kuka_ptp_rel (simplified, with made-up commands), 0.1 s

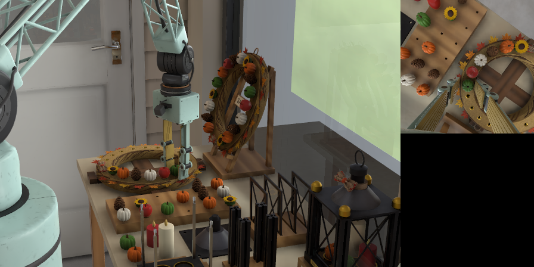R joints 41 60 92 0 29 22, 665 -558 63, -1 0 -100, 89 45 0, 49. Torso joints 283. Base. Camera -1123 -54 858, 89 -29 -35, -31 -95 1

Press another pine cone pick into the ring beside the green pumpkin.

PTP_REL {A1 -0.01, A2 -0.67, A3 0.10, A4 0.00, A5 0.61, A6 0.00}
